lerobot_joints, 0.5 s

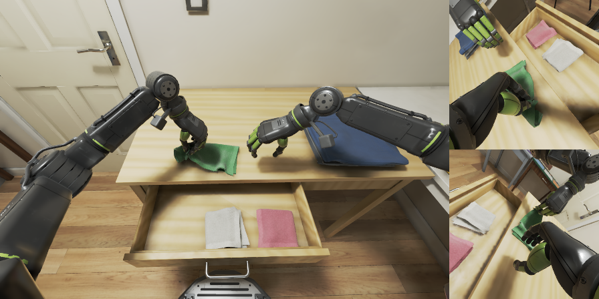R joints 79 49 -83 98 109 -58 -50, 473 -127 902, 8 4 -100, 0 100 4, 49, tips 15 15 124, 21 79 125, 4 79 125, -12 79 122, -27 81 109. L joints 64 26 -54 84 77 -96 -43, 499 114 888, 0 31 -95, 4 95 31, 0, tips 15 -37 125, 20 -52 126, 4 -53 126, -13 -48 122, -28 -49 109. Torso joints 381. Base. Head 0 49. Camera 102 -1 1347, 66 0 -75, 0 -100 0
{"right_j1.pos": 79.3, "right_j2.pos": 48.8, "right_j3.pos": -83.3, "right_j4.pos": 97.6, "right_j5.pos": 108.6, "right_j6.pos": -58.5, "right_j7.pos": -50.2, "right_grip.pos": 51, "right_thumb_x.pos": 15.2, "right_thumb_y.pos": 14.8, "right_thumb_z.pos": 124.5, "right_index_x.pos": 20.7, "right_index_y.pos": 78.6, "right_index_z.pos": 125.3, "right_middle_x.pos": 3.6, "right_middle_y.pos": 79.0, "right_middle_z.pos": 125.1, "right_ring_x.pos": -12.3, "right_ring_y.pos": 79.2, "right_ring_z.pos": 121.9, "right_little_x.pos": -27.5, "right_little_y.pos": 81.3, "right_little_z.pos": 108.8, "left_j1.pos": 64.0, "left_j2.pos": 25.8, "left_j3.pos": -54.4, "left_j4.pos": 83.9, "left_j5.pos": 76.8, "left_j6.pos": -95.6, "left_j7.pos": -43.1, "left_grip.pos": 0, "left_thumb_x.pos": 14.8, "left_thumb_y.pos": -37.1, "left_thumb_z.pos": 125.3, "left_index_x.pos": 20.5, "left_index_y.pos": -51.7, "left_index_z.pos": 125.8, "left_middle_x.pos": 4.4, "left_middle_y.pos": -53.3, "left_middle_z.pos": 125.5, "left_ring_x.pos": -12.9, "left_ring_y.pos": -47.7, "left_ring_z.pos": 121.9, "left_little_x.pos": -28.0, "left_little_y.pos": -48.6, "left_little_z.pos": 109.2, "t1.pos": 381.3, "forward.pos": 0.0, "left.pos": 0.0, "turn_left.pos": 0.0, "pan.pos": 0.1, "tilt.pos": 48.8}

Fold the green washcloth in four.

{"right_j1.pos": 79.3, "right_j2.pos": 48.8, "right_j3.pos": -83.3, "right_j4.pos": 97.6, "right_j5.pos": 108.6, "right_j6.pos": -58.5, "right_j7.pos": -50.2, "right_grip.pos": 51, "right_thumb_x.pos": 15.1, "right_thumb_y.pos": 14.6, "right_thumb_z.pos": 124.2, "right_index_x.pos": 20.7, "right_index_y.pos": 79.1, "right_index_z.pos": 125.2, "right_middle_x.pos": 3.6, "right_middle_y.pos": 78.8, "right_middle_z.pos": 125.0, "right_ring_x.pos": -12.5, "right_ring_y.pos": 79.2, "right_ring_z.pos": 122.3, "right_little_x.pos": -27.6, "right_little_y.pos": 80.4, "right_little_z.pos": 109.3, "left_j1.pos": 62.6, "left_j2.pos": 25.3, "left_j3.pos": -55.1, "left_j4.pos": 85.1, "left_j5.pos": 77.7, "left_j6.pos": -98.1, "left_j7.pos": -35.6, "left_grip.pos": 0, "left_thumb_x.pos": 19.9, "left_thumb_y.pos": -76.4, "left_thumb_z.pos": 104.7, "left_index_x.pos": 19.0, "left_index_y.pos": -31.1, "left_index_z.pos": 115.9, "left_middle_x.pos": 4.8, "left_middle_y.pos": -42.8, "left_middle_z.pos": 120.6, "left_ring_x.pos": -12.6, "left_ring_y.pos": -47.5, "left_ring_z.pos": 121.2, "left_little_x.pos": -27.9, "left_little_y.pos": -49.3, "left_little_z.pos": 109.1, "t1.pos": 381.3, "forward.pos": 0.0, "left.pos": -0.1, "turn_left.pos": 0.0, "pan.pos": 0.0, "tilt.pos": 48.8}
